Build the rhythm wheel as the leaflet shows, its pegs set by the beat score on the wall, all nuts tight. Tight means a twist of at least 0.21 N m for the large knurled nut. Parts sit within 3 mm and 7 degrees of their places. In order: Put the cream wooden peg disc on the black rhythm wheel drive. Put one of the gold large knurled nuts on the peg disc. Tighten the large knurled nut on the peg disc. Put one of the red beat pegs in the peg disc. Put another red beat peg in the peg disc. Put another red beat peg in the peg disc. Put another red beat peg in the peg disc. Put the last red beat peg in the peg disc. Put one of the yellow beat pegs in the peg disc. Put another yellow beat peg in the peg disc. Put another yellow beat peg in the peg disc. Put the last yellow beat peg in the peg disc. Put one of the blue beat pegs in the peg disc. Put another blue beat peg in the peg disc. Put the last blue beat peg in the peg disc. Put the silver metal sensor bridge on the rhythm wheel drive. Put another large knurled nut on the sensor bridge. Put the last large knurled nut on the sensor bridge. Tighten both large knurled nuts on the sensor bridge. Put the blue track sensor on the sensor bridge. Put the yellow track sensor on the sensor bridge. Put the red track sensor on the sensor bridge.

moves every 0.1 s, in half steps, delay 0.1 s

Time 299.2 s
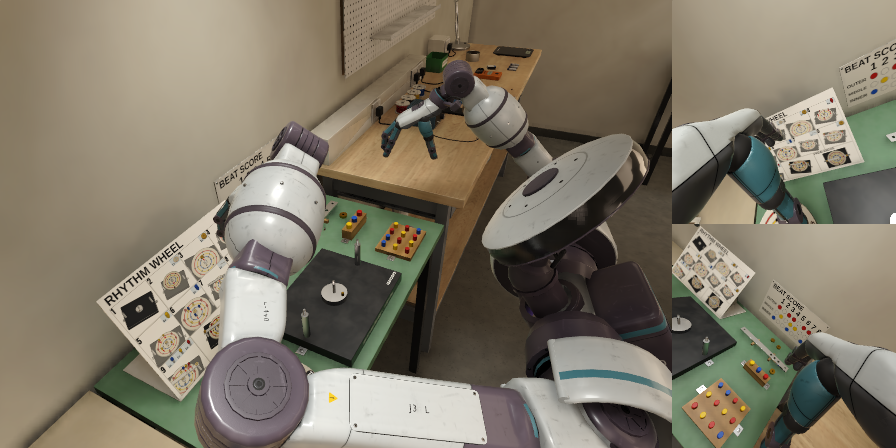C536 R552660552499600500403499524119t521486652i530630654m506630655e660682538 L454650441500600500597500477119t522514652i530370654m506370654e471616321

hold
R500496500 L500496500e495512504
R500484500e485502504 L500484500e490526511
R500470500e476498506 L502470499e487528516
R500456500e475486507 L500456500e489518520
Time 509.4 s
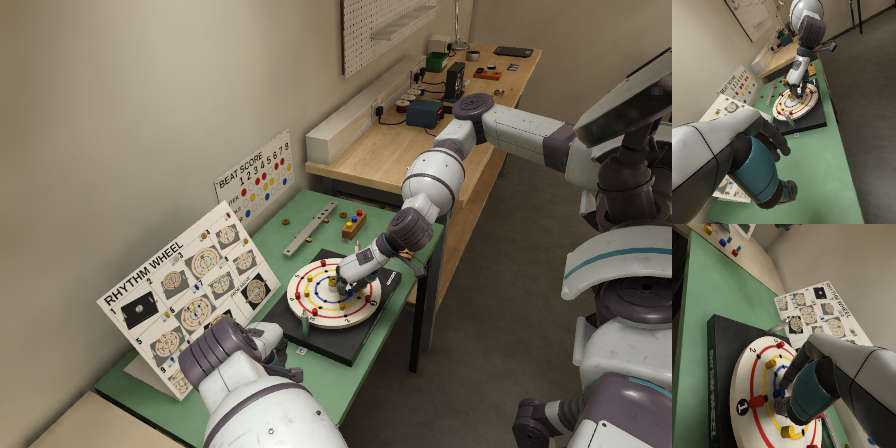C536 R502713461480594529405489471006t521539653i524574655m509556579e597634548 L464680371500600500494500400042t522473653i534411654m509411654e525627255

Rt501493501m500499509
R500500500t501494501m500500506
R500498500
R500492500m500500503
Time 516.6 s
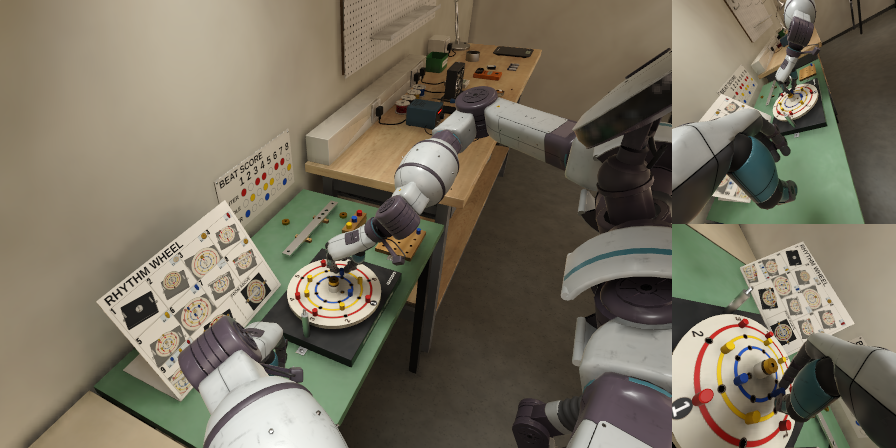C536 R497709478489594533401489496001t522542653i524573655m509555582e599629549 L464680371500600500494500400042t522473653i534411654m509411654e525627255

hold
hold
R502500499
R502502499
hold
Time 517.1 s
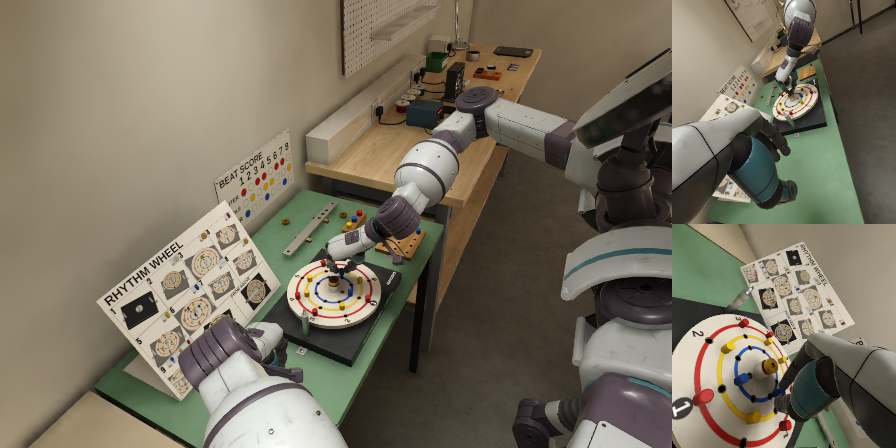C536 R497709478489594533401489496001t522542653i524573655m509555583e599630549 L464680371500600500494500400042t522473653i534411654m509411654e525627255

R501504502
R501504502
R500506500
R500506500
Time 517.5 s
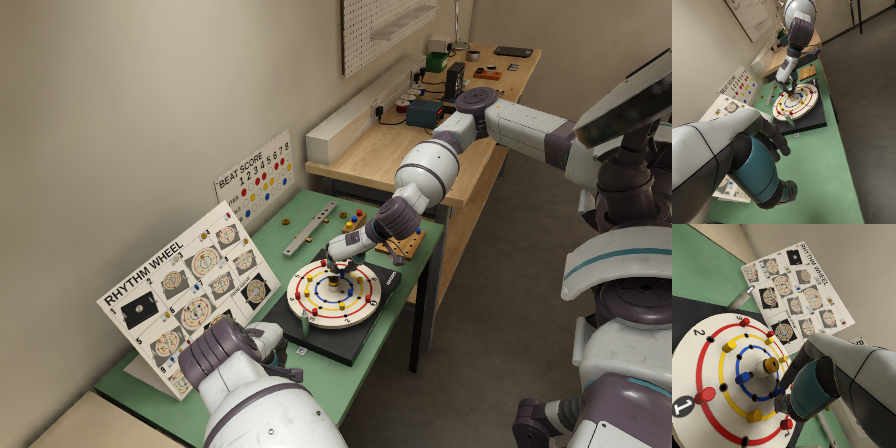C536 R498710479489594533401489496001t522542653i524573655m509555583e599630549 L464680371500600500494500400042t522473653i534411654m509411654e525627255

R500508500
R500508500
R502508499
R502508499
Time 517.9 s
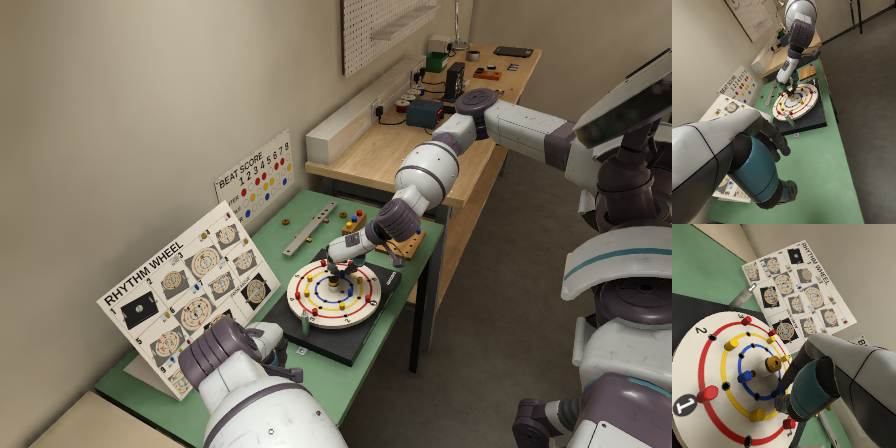C536 R498711478489594533401489496001t522542653i524573655m509555583e599631549 L464680371500600500494500400042t522473653i534411654m509411654e525627255

R502506499
R500504500
R500504500
hold
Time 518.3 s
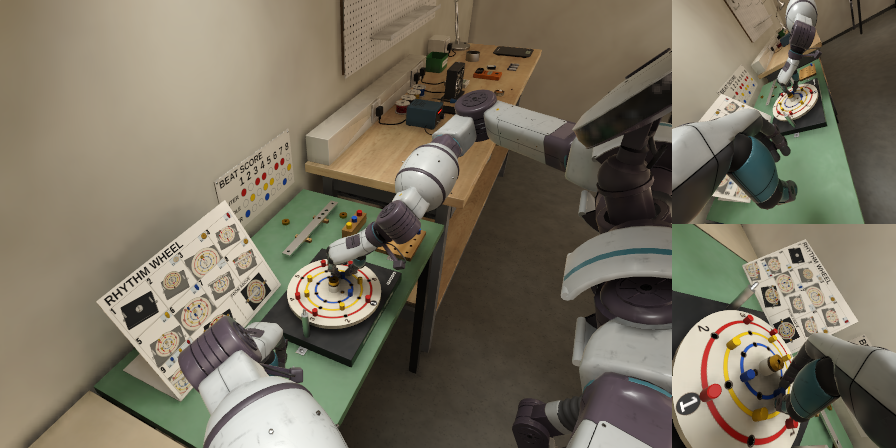C536 R498713478488594533401489496001t522542653i524573655m509555583e599632549 L464680371500600500494500400042t522473653i534411654m509411654e525627255

hold
hold
Rt500502499i500498499
Rt501500500i500499500
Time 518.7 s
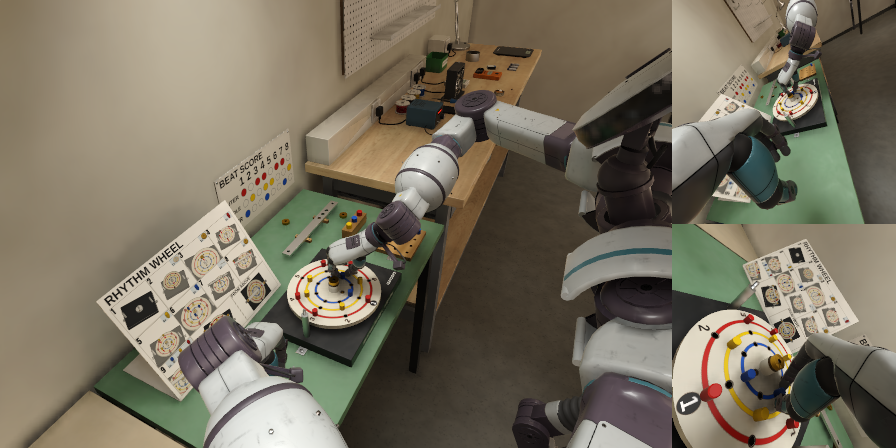C536 R498713478489594533401489496001t522542653i524573655m509555583e599632549 L464680371500600500494500400042t522473653i534411654m509411654e525627255

Rt500499500i500501500
Rt500499500
Rt500499500i500501500
R500500500t500498500i500501500
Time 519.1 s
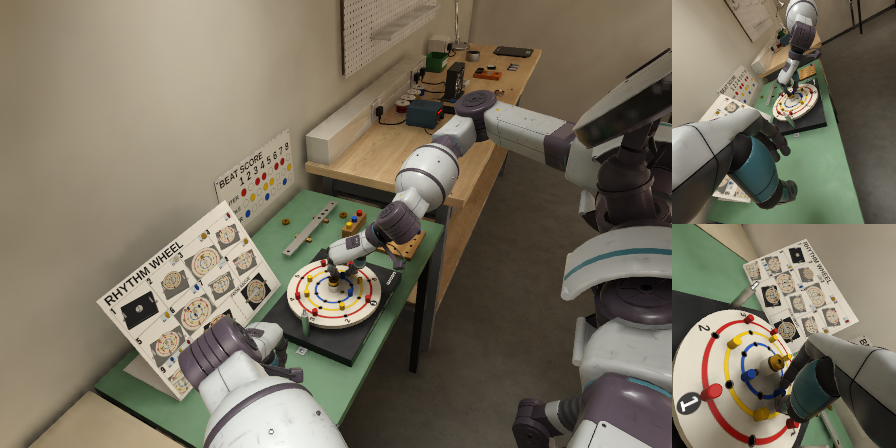C536 R498713478489594533401489496003t521541653i524575655m509555583e599632549 L464680371500600500494500400042t522473653i534411654m509411654e525627255

Rt500494500i499506500
Rt500492500m500500503
Rt500492500m500501504
Rm500502504
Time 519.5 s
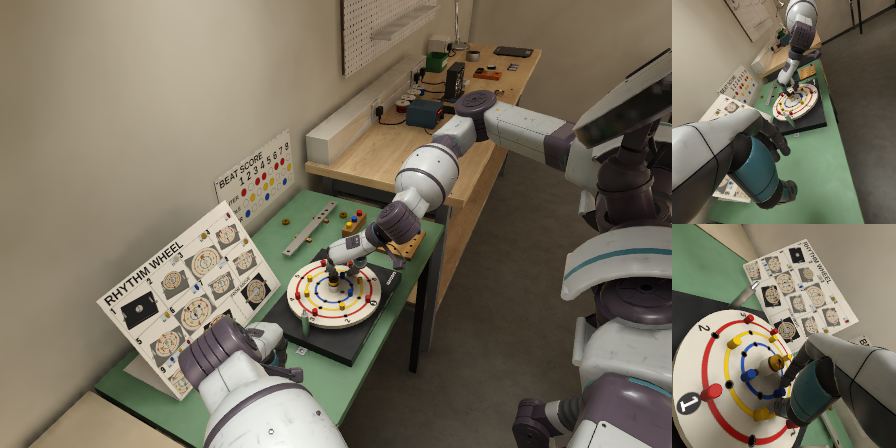C536 R498713478489594533401489496011t521536653i523580655m509555585e599632549 L464680371500600500494500400042t522473653i534411654m509411654e525627255

R500498500t501496501m500500503
R500494500m500500503
R500488500t501500501
R500478500t500504500m500500502e500484500
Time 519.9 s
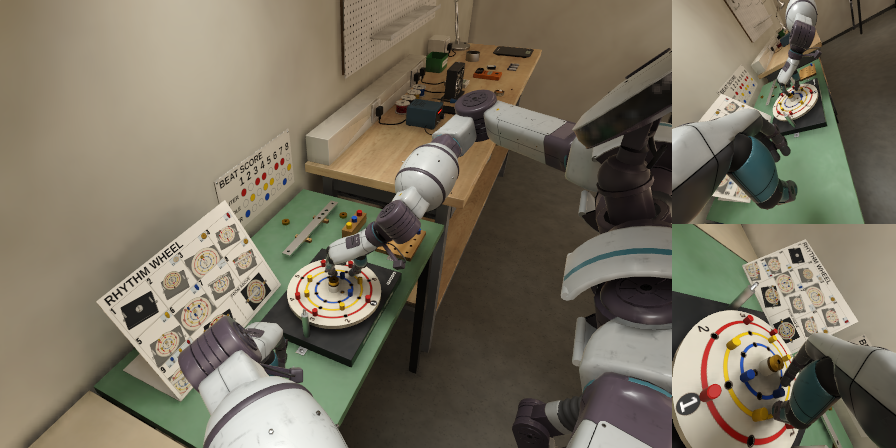C536 R498712478489594533401489496017t522531654i523581655m509556589e599632549 L464680371500600500494500400042t522473653i534411654m509411654e525627255

R503466503500502500500m500500502e504474505
R511450510e514468507
R526448524500506500500m500499502e533472516
R540446542500514500500e549472523
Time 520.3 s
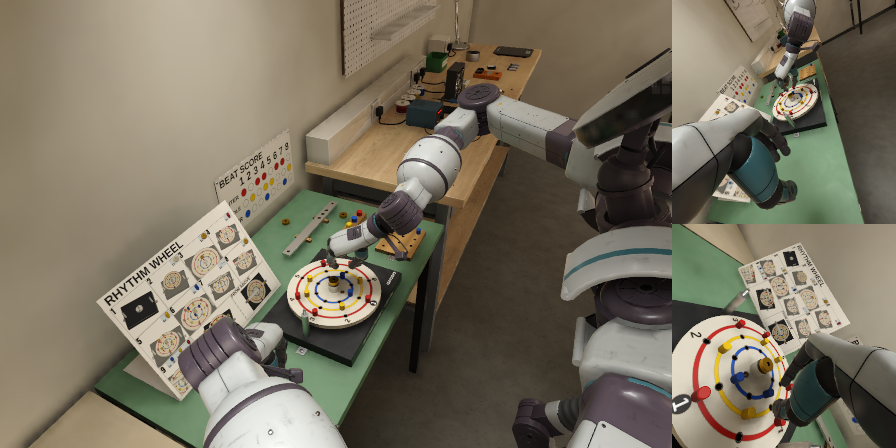C536 R499704480489594533401489497013t522535654i523581655m509556591e600628550 L464681371500600500494500400042t522473653i534411654m509411654e525627255

R557458556500520500500e560478524
R567466565500524500500e573480527
R575474572500526500500e580488524
R576484576499528498500e584494523
